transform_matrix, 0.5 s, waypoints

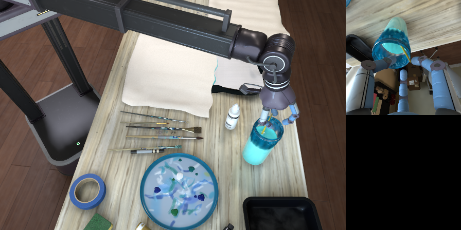R 994 486 214, 27 13 -95, 5 99 15, 35, tips 0 -27 147, 22 16 146, -20 12 147. Camera 1132 -1 862, -45 32 -83, 61 79 -2
matrix: -0.962 0.047 0.268 0.994 0.086 0.987 0.135 0.486 -0.258 0.152 -0.954 0.214; gripper: 0.035; thumb: 0.000 -0.027 0.147; index: 0.022 0.016 0.146; middle: -0.020 0.012 0.147

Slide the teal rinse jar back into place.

matrix: -0.884 0.000 0.468 0.991 0.127 0.962 0.241 0.497 -0.450 0.273 -0.850 0.240; gripper: 0.045; thumb: 0.000 -0.030 0.146; index: 0.026 0.015 0.147; middle: -0.026 0.015 0.147
